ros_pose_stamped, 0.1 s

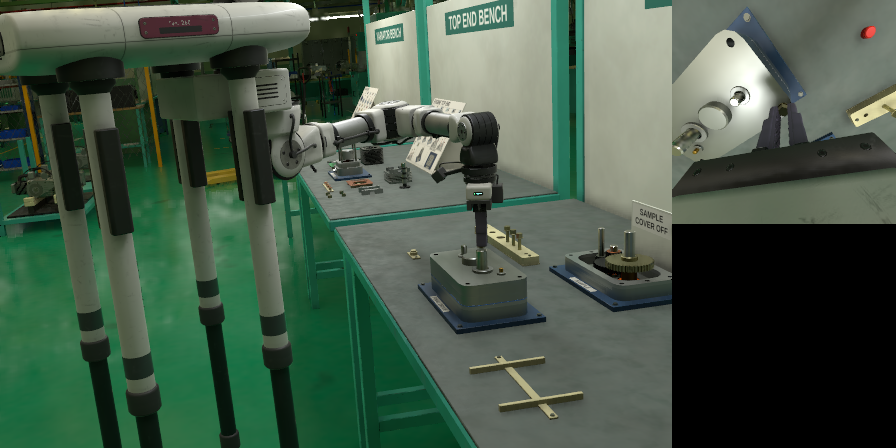R 531 -308 919, 0 0 -100, 75 66 0, 12. Base. Camera -461 -1304 1309, 53 82 -23, 83 -56 -9
pose: {position: {x: 0.5305, y: -0.3084, z: 0.9191}, orientation: {x: 0.413, y: 0.911, z: 0.000, w: 0.000}}
gripper: {position: 0.0118}
base: {forward: 0.0000, left: 0.0000, turn_left: 0.000}

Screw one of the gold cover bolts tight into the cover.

pose: {position: {x: 0.5290, y: -0.3097, z: 0.9192}, orientation: {x: 0.500, y: 0.866, z: 0.000, w: 0.000}}
gripper: {position: 0.0268}
base: {forward: 0.0000, left: 0.0002, turn_left: 0.000}
